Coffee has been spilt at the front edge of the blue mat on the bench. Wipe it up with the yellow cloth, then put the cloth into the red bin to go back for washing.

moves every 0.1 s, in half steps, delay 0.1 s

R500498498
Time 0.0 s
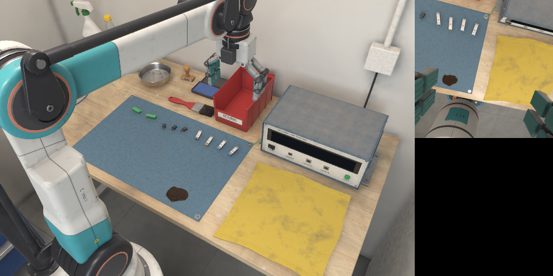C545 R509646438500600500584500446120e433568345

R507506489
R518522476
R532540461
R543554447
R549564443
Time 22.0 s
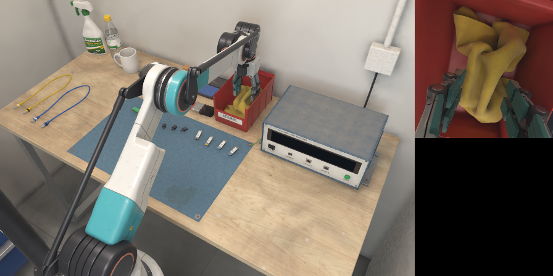C545 R524717522501600500585499448061e469628417

R495428488
R492418483
R489416475
R485420467502500502500
R480426458
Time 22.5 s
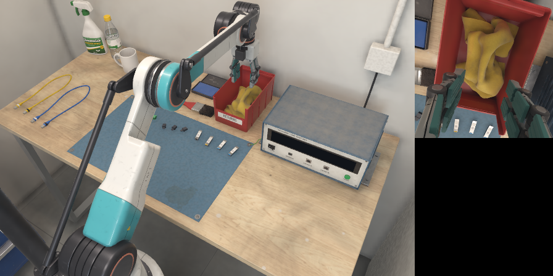C545 R522697518500600500585500448061e466619411

R477432450
R475446448
R475460450
R480474458
R485482467
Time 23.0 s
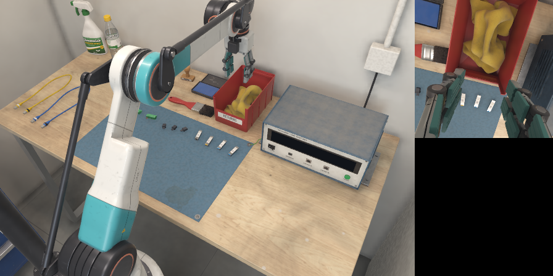C545 R515682505500600501585501448061e459604399

R492490481
hold
R502498498
hold
hold
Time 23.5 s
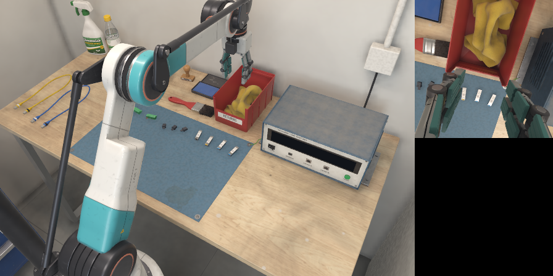C545 R514681502500600501585501448061e458600395

hold
hold
hold
hold
hold
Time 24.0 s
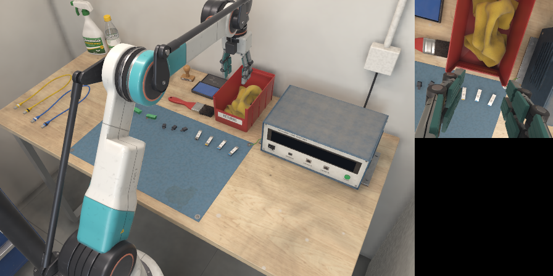C545 R514681502500600501585501448061e458600395

hold
hold
hold
hold
hold
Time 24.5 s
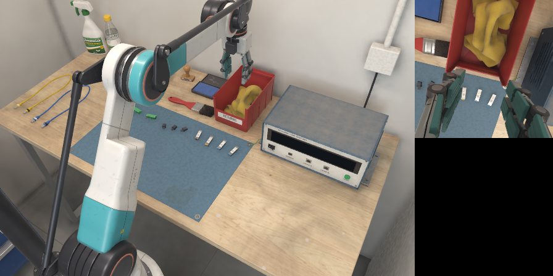C545 R514681502500600501585501448061e458600395

hold
hold
hold
hold
hold
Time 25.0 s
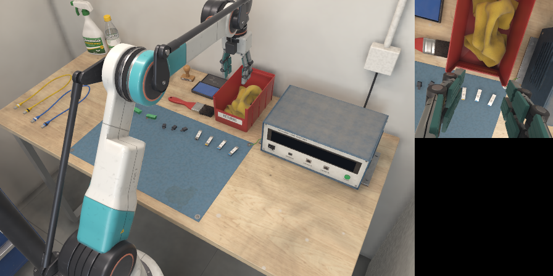C545 R514681502500600501585501448061e458600395

done
